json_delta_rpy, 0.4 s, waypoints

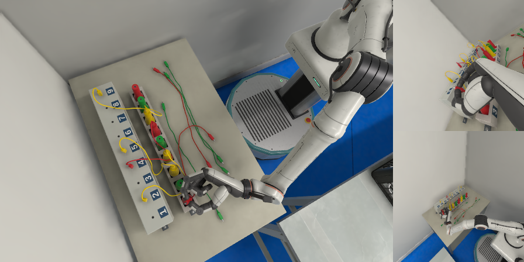R 832 280 148, 98 15 -10, 16 -98 8, 0, tips 25 53 155, 26 80 156, 9 64 89, -14 61 80, -31 59 72. Base. Camera 849 273 891, -20 -25 -95, -89 45 7

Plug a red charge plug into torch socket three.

{"arm": {"position": {"x": -5.2, "y": -0.3, "z": 12.9}, "rotation": {"roll": -2.4, "pitch": 1.4, "yaw": 0.5}, "thumb": {"thumb_x": 2.4, "thumb_y": 22.2, "thumb_z": -12.3}, "index": {"index_x": 5.0, "index_y": -21.0, "index_z": -13.0}, "ring": {"ring_x": -0.6, "ring_y": -0.1, "ring_z": -0.4}, "little": {"little_x": 0.7, "little_y": -0.1, "little_z": -0.1}}, "base": {"forward": 0.0, "left": -0.1, "turn_left": 0.0}}
